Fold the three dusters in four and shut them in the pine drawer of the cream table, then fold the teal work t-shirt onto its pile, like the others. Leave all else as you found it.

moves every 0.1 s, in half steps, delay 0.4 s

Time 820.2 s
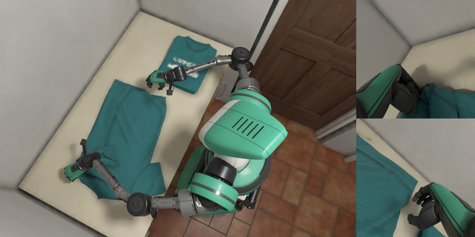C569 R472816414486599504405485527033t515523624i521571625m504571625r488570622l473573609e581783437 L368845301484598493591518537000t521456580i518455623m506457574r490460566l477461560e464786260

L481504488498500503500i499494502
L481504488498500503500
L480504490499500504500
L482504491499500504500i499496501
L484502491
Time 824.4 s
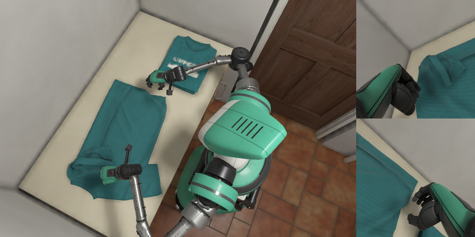C569 R472816414486599504405485527033t515523624i521571625m504571625r488570622l473573609e581783437 L423813294486599499599514503000t521456580i517452625m506457574r490460566l477461560e482772215

L500498500t495551532i504458499m498452543r497456552l497475546
Lt497544513i505470496m499444526r497439538l493440536
Lt499525499m500468508r500453512l493441514
Lt499510498m500482500r501476500l498462495
Lr500488498l500486494
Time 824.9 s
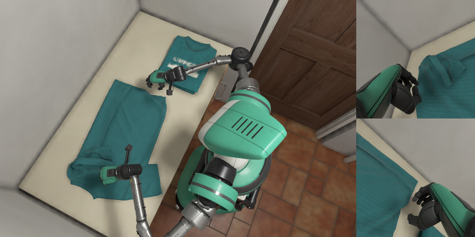C569 R472816414486599504405485527033t515523624i521571625m504571625r488570622l473573609e581783437 L423813294486599499599514504013t519466611i516424629m505452600r490461586l479464570e483772215

Ll501494497
Lr500497499l501498499 B499500500
B492496500
B480489499
R507496500500500500500 B468483499
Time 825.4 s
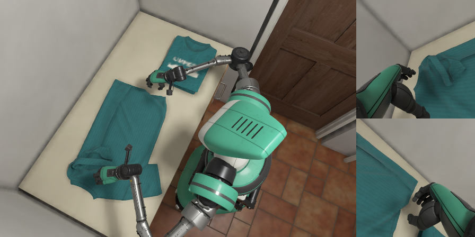C569 R472816414486599504405485527033t515523624i521571625m504571625r488570622l473573609e581783437 L423812294486599499599514503096t515512623i521397625m504395626r488396623l471398603e482771215

B463481499
B466483499
B476488500
hold
hold
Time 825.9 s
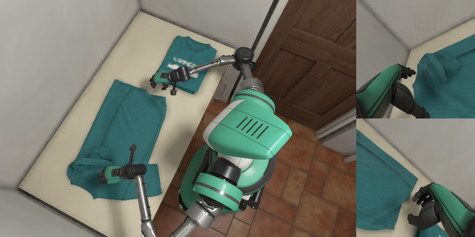C569 R480816415487599504405486527033t515523624i521571625m504571625r488570622l473573609e590783438 L430813295487599499599513503096t515512623i521396625m504393626r487393622l472396602e491772215

hold
hold
hold
hold
hold
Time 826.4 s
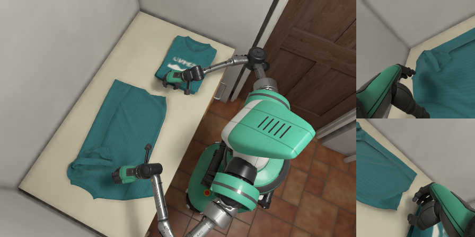C569 R492816415486599504405486528033t515523624i521571625m504571625r488570622l473573609e601783438 L443812295486599499599514503096t515512623i521396625m504394626r488393622l472396602e502772215

hold
hold
hold
hold
hold
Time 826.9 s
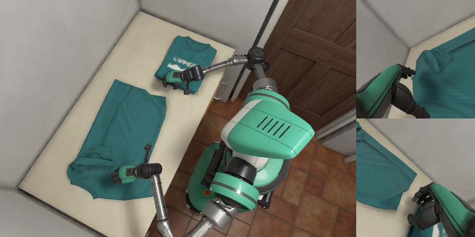C569 R493816415486599504405486528033t515523624i521571625m504571625r488570622l473573609e601783438 L443812295486599499599514503096t515512623i521396625m504394626r488393622l472396602e502771215

hold
hold
hold
hold
hold
